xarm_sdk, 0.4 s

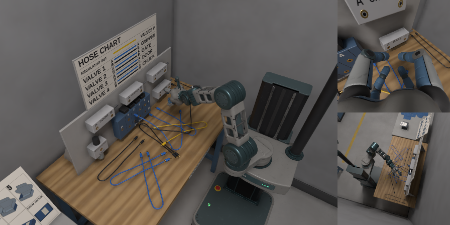R -36 -561 190, -46 -68 -57, -36 73 -58, 39, tips 0 -29 158, 29 0 157, 0 29 158, -28 0 158. Base. Camera 967 29 1146, -62 -38 -69, -53 85 1
arm.set_servo_cartesian([-36.3, -561.5, 190.0, -134.3, -35.4, 175.4])
arm.set_gripper_position(206)
arm.move_thumb(0.0, -28.7, 157.6)
arm.move_index(28.5, 0.0, 157.0)
arm.move_middle(0.0, 29.1, 157.5)
arm.move_ring(-28.4, 0.0, 157.5)
base.move(0.0, 0.0, 0.0)

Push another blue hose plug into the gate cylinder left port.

arm.set_servo_cartesian([-86.5, -542.5, 126.1, -135.0, -35.0, 162.9])
arm.set_gripper_position(204)
arm.move_thumb(0.0, -28.3, 158.0)
arm.move_index(28.9, 0.0, 157.1)
arm.move_middle(0.0, 28.8, 157.4)
arm.move_ring(-28.3, 0.0, 157.6)
